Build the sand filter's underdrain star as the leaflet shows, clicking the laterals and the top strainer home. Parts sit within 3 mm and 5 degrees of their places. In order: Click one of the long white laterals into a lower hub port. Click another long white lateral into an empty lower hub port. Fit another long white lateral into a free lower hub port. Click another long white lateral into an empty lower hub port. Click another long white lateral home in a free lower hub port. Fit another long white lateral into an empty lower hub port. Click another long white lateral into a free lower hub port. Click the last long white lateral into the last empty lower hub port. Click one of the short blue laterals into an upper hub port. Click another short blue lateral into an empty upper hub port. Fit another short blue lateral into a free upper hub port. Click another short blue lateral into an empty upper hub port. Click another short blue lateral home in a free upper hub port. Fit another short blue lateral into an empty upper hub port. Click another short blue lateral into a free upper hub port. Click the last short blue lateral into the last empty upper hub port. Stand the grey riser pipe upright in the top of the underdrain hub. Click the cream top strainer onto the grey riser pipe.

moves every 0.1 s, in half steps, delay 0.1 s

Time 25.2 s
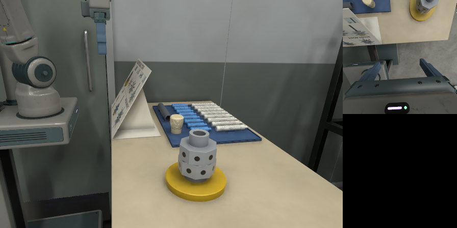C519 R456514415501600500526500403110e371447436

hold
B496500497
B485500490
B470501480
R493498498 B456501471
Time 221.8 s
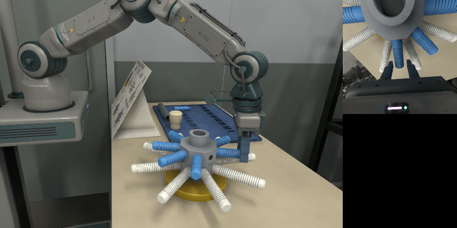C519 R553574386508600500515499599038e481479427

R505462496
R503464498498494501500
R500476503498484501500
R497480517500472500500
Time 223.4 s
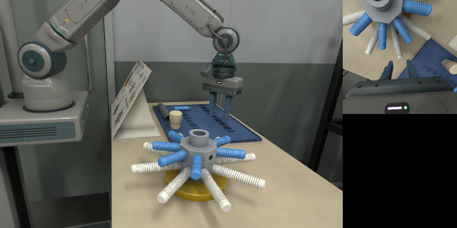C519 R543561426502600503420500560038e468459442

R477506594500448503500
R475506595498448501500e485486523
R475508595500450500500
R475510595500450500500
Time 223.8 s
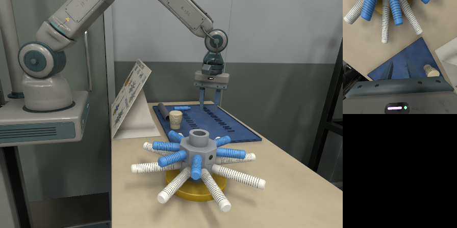C519 R538562447500600502403500525038e464455449

R476510597498448501500
R478510598498448501500
R476512597500448500500
R475514595500448500500
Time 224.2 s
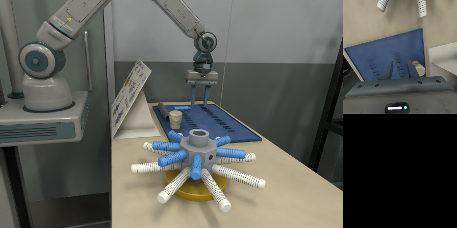C519 R532564467499600501401499487038e462454455

R477512594500448500500
R478512595500448500500
R478514595499448498500
R478514593499448498500
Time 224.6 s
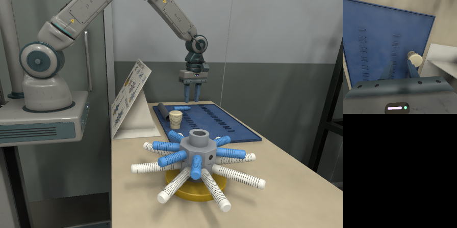C519 R527566485499600500411499455038e462455463

R478516593500448500500
R478516593500448500500
R479516590499448498500
R478516588499450498500e510522530
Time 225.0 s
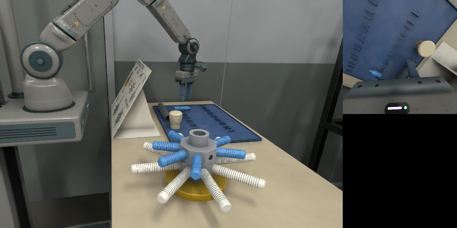C519 R521570508500600499439499421038e463458471

R481518586500450500500e511524529
R482520580502448499500e511526532
R482520577502448499500
R484522569502448499500
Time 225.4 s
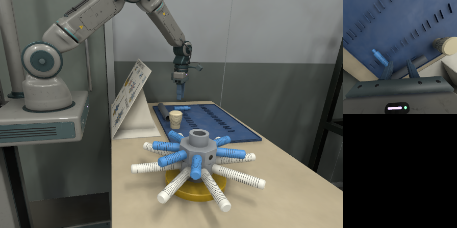C519 R517574526502600499473499404038e465463478

R486522559502450499500
R491522541502456499500
R493520528502464499500
R498518514502474499500
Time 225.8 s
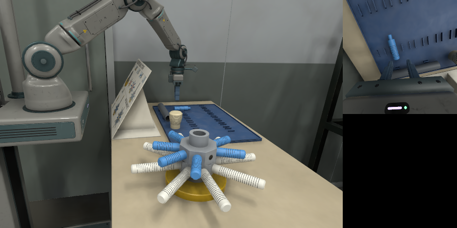C519 R513578539503600500509499400038e467469483

R499518506500484500500
R500520500
R499522498500498500500
R499514498
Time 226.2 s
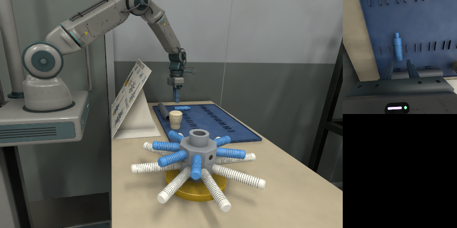C519 R513583541503600500522500403038e468472484

R500506500
hold
hold
hold
R498514501
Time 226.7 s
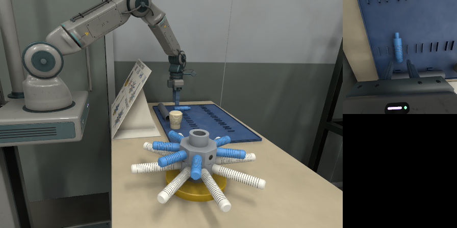C519 R513585541503600500523500403038e469473485

R498532504500502497500
R498540504
R498536501
R500526500
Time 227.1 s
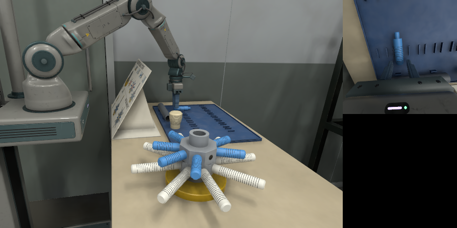C519 R513590541504600500522500402038e469476487

R500518500
R500510500
hold
hold
